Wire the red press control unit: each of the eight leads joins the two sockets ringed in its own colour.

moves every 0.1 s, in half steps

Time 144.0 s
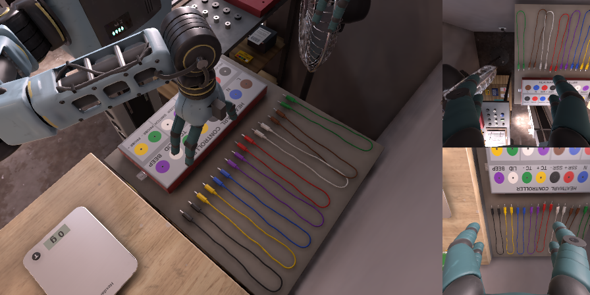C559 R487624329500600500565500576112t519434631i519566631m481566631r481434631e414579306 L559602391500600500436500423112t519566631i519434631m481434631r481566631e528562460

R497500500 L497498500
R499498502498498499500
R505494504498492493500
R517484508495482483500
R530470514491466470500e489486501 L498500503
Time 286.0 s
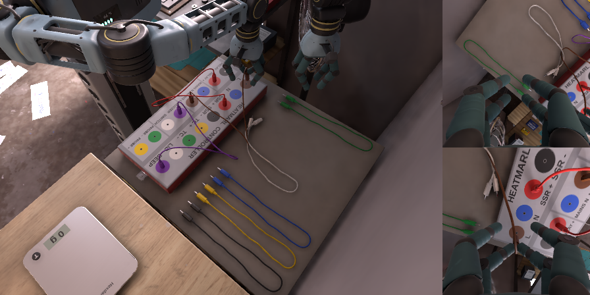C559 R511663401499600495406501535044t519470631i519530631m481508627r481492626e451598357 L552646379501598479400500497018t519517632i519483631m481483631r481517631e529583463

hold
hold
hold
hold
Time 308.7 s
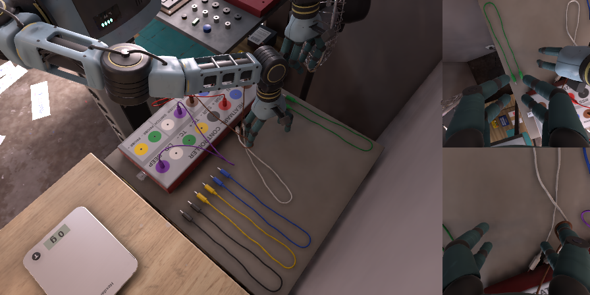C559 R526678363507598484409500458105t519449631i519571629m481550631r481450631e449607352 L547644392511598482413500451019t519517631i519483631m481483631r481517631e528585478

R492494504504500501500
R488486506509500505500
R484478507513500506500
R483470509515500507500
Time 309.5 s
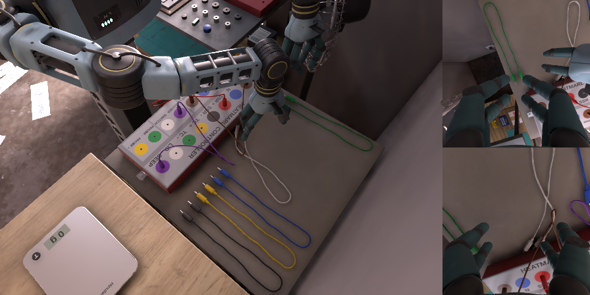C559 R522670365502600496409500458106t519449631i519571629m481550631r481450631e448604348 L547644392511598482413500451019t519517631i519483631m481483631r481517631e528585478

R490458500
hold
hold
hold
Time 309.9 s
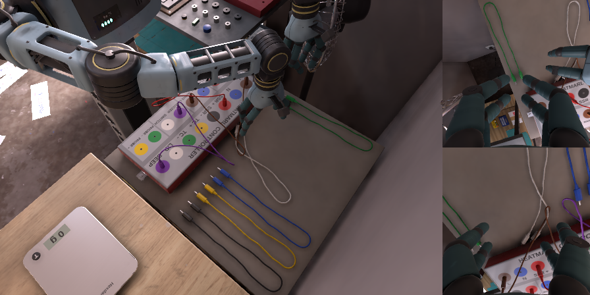C559 R521665365502600496409500458106t519449631i519571629m481550631r481450631e447602346 L547644392511598482413500451019t519517631i519483631m481483631r481517631e528585478

hold
R483476492t500512500i500483502m500488500r500512500
R467450481 L494500495
R443430459498490499500t500512500i500485501m500488500r500512500 L484508472498494499500
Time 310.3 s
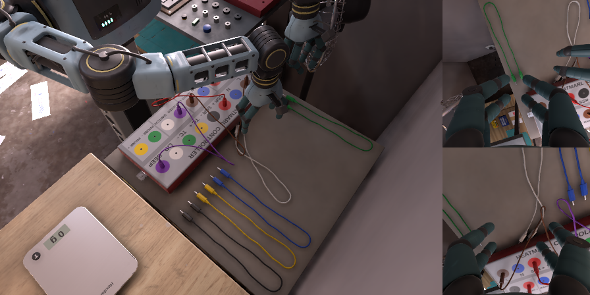C559 R520662364502600496409500458085t519458631i519559631m481543631r481457631e446600343 L547644392510598482413500451019t519517631i519483631m481483631r481517631e528585478

R421424439497478498500t500512500i500488500m500488500r500512500 L473520440497488498500
R406434419495464493500t500512500i500488500m500488500r500512500 L459534403494480495500
R398446406493454492500t500512500i500487500m500488500r500512500 L448542376492476494500
R395460398491446493500t500512500i500488500m500488500r500512500 L441548363491474493500e492508366
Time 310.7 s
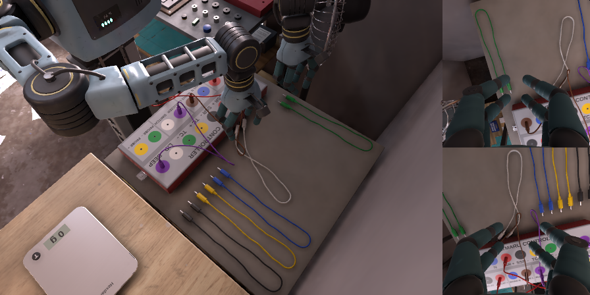C559 R505650350508600494420502440054t519474631i519543631m481528631r481472631e432593326 L541650376515597481419501441019t519517631i519483631m481483631r481517631e529586466

R393468397491442493500t500511500i500488500m500488500r500512500 L439550362491472493500e480510359
R393470399489442491500t500506500i500488500m500494500r500506500 L440552367491474493500
R394472402489442491500t500504500i500488500m500495500r500506500 L443554373491474493500
R405474414489448494500i500488500r500503500 L447558383491478493500
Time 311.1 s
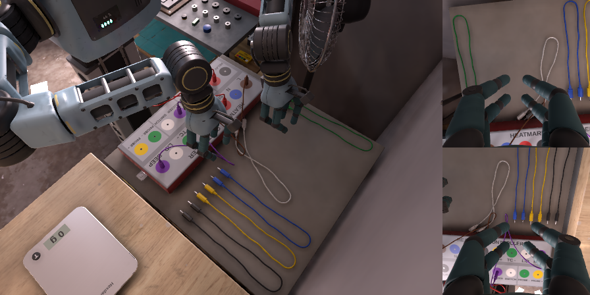C559 R488645333516598491444502417031t519482631i519530631m481519631r481481631e410591313 L532659354522595480429501430019t519517631i519483631m481483631r481517631e525588443

R424480429491458495500t500501500i500488500 L452564397491480493500
R451488456494472498500i500494500m500498500r500502500 L458574418492486494500
Rt500504499i500496499m500492498r500507498 L466582440495490496500
Rt500500499i500495500m500499500r500500499 L476578463
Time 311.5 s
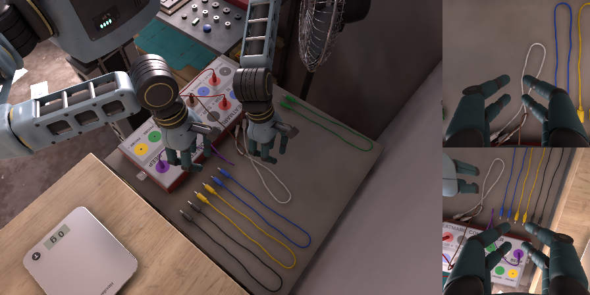C559 R480643325519598491458500409021t519485631i519521631m481514631r481486631e396592309 L525671340526594479435501424019t519517631i519483631m481483631r481517631e517596426

Rt500499500m500501500r500499500 L485566478496498499500
Rr500497501 L490542490
L495522496
hold
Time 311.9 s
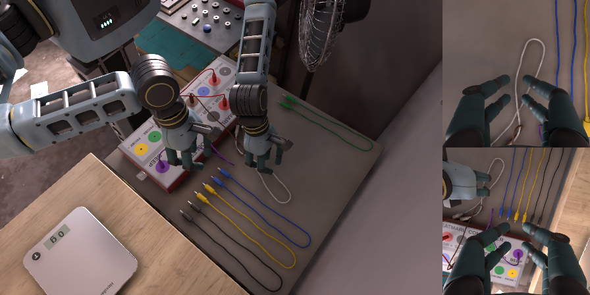C559 R480643325519598491458500409018t519483631i519517631m481517631r481483631e396592309 L524679338526594478435500424019t519517631i519483631m481483631r481517631e514601422

hold
L499498504500500500500
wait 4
L502498504
R502498504
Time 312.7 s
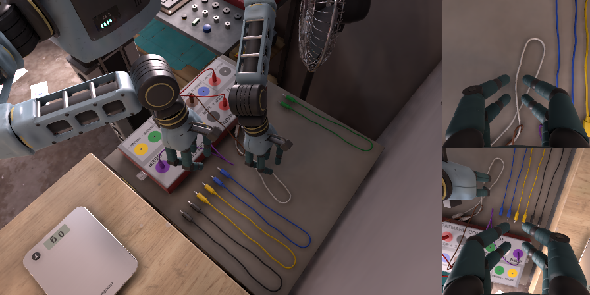C559 R480643325519598491458500409018t519483631i519517631m481517631r481483631e396592309 L524679338526594478435500424019t519517631i519483631m481483631r481517631e514601422

hold
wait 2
R498500503
hold
Lt500496500i500504500m500505500r500495500
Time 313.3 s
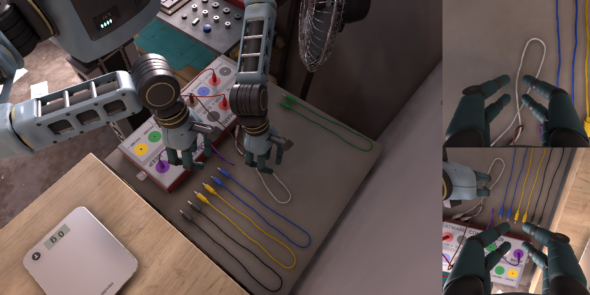C559 R480643326519598491458500409018t519483631i519517631m481517631r481483631e397592309 L524679338526594478435500424019t519517631i519483631m481483631r481517631e514601422

L498502503
L499504502t500496500i500504500m500505500
L499508502t500496500i500504500m500504500r500496500
L499510502t500496500i500504500m500503500
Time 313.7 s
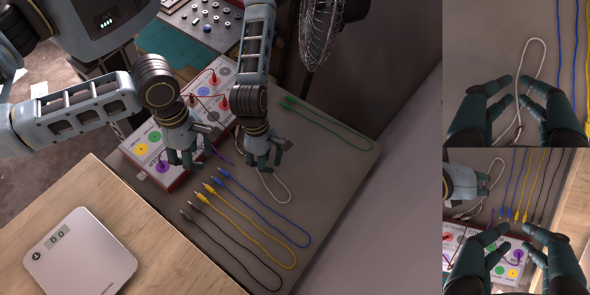C559 R480643326519598491458500409018t519483631i519517631m481517631r481483631e397592309 L524679338526594478435500424010t519513631i519487631m481488631r481512631e514601422

L498514503t500493497i500512495m500512495r500488495
L498516503t500498500i500502500m500501500r500499500
L500518503t500492497i500513494m500513494r500487494
L500516503t500503502i500497502m500498501r500502501
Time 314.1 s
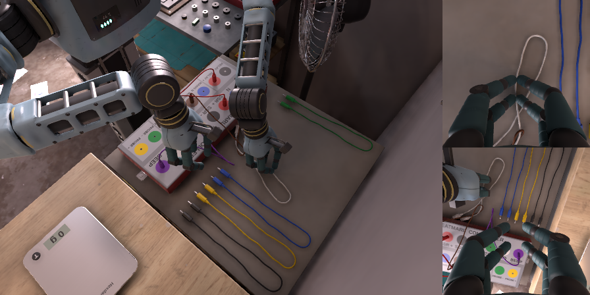C559 R480643326519598491458500409018t519483631i519517631m481517631r481483631e397592309 L524682338526594478435500424000t519507630i519494629m481493630r481507630e514603422

Lt500495497i500509496m500510495r500490495
L503506502498498499500t500502501i500496502m500496502r500504502
L513504500495496493500r500503502
L525504494492492488500i500496502
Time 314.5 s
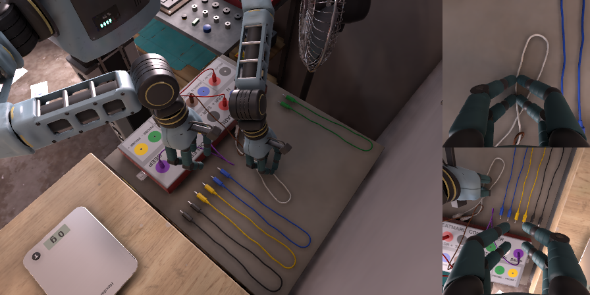C559 R480643326519598491458500409018t519483631i519517631m481517631r481483631e397592309 L524683338527594478436500423000t519509630i519492630m481493630r481507630e513603422

L539504490488488483500t500501501m500495502r500504502
L548504488485484480500m500495502
L552504486485482478500r500504502
L553504488485484478500m500495502r500504502
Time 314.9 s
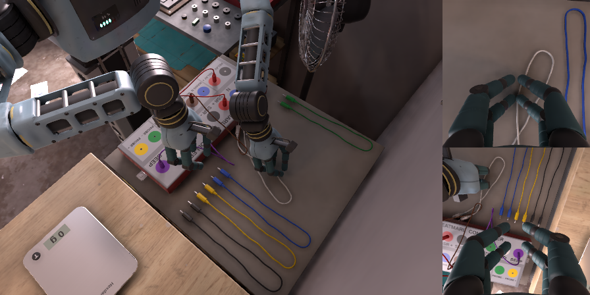C559 R480643326519598491458500409018t519483631i519517631m481517631r481483631e397592309 L531682335538589474442500418003t519510631i519491631m481492630r481508630e513604421

L552506493486486479500r500504502
L555506498488486480500m500495503r500505502
L557506505489486481500m500495503
L559506509490488484500m500494503r500505502
